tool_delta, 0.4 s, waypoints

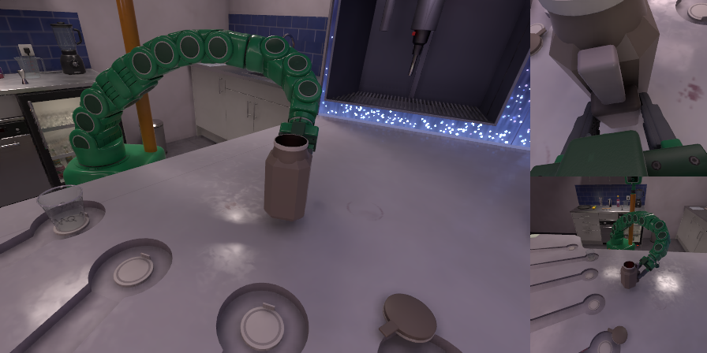R 78 318 587, -18 65 -74, -97 0 23, 52. Camera 1370, 2 49 87, 100 -4 0

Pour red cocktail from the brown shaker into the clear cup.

R508505493500502500490
